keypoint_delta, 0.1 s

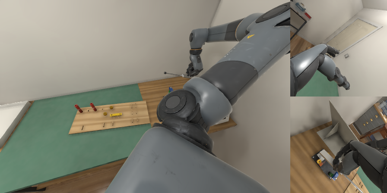R 306 385 561, -20 94 26, 46 33 -83, 9, tips 17 28 124, 25 61 125, 6 45 63, -14 43 56. L -516 130 -71, -25 2 97, 96 -11 26, 96, tips 17 13 122, 29 -106 123, 6 -107 125, -18 -107 121. Base. Head -57 48. Camera 1477, 0 74 67, 100 0 0

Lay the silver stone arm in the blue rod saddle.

R531513516526512476519502490t504520494i498481492m500500500r500500500 L500500500 B500500500 E501500
